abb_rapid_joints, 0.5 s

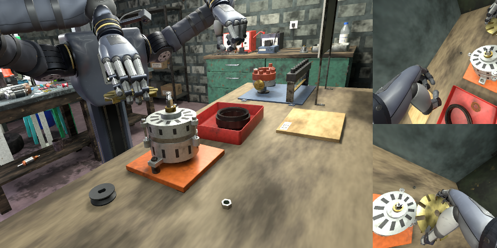R joints 115 40 -95 118 72 -89 87, 514 -125 223, 5 -1 -100, 98 -17 5, 96, tips 16 -15 122, 21 111 121, 4 110 124, -13 109 121, -28 103 103. L joints 134 52 -110 113 94 -67 47, 513 184 273, 1 0 -100, -97 25 -1, 7, tips 18 -32 107, 18 -63 108, 6 -43 74, -10 -40 66, -21 -39 60. Torso joints 607. Camera 1002 -344 345, -75 55 -37, 62 78 -9
T_ROB_R: MoveAbsJ [114.9,39.5,-94.7,117.7,72.2,-89.1,87.3], vmax, fine, tool0;
T_ROB_R: g_MoveTo 96.0;
T_ROB_R: Set_thumb [15.6,-14.7,121.5];
T_ROB_R: Set_index [21.1,111.5,120.9];
T_ROB_R: Set_middle [4.4,110.1,124.1];
T_ROB_R: Set_ring [-12.7,109.0,120.6];
T_ROB_R: Set_little [-28.4,103.4,102.8];
T_ROB_L: MoveAbsJ [134.0,52.1,-110.4,112.5,93.6,-67.4,46.6], vmax, fine, tool0;
T_ROB_L: g_MoveTo 6.5;
T_ROB_L: Set_thumb [17.5,-31.5,106.6];
T_ROB_L: Set_index [17.8,-62.8,108.0];
T_ROB_L: Set_middle [6.4,-43.3,74.3];
T_ROB_L: Set_ring [-9.8,-40.1,65.9];
T_ROB_L: Set_little [-21.4,-38.8,59.6];
Set_torso [607.1];

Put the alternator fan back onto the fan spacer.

T_ROB_R: MoveAbsJ [115.3,23.5,-93.7,109.2,73.9,-92.7,95.9], vmax, fine, tool0;
T_ROB_R: g_MoveTo 95.1;
T_ROB_R: Set_thumb [12.5,-3.4,123.5];
T_ROB_R: Set_index [20.8,99.5,124.5];
T_ROB_R: Set_middle [5.7,99.6,125.9];
T_ROB_R: Set_ring [-11.7,101.6,122.6];
T_ROB_R: Set_little [-28.4,103.3,102.7];
T_ROB_L: MoveAbsJ [134.0,52.1,-110.3,112.6,93.6,-67.4,46.6], vmax, fine, tool0;
T_ROB_L: g_MoveTo 6.2;
T_ROB_L: Set_thumb [17.4,-31.6,106.6];
T_ROB_L: Set_index [17.7,-62.5,107.9];
T_ROB_L: Set_middle [6.3,-43.4,74.6];
T_ROB_L: Set_ring [-9.8,-40.2,66.1];
T_ROB_L: Set_little [-20.8,-38.9,59.0];
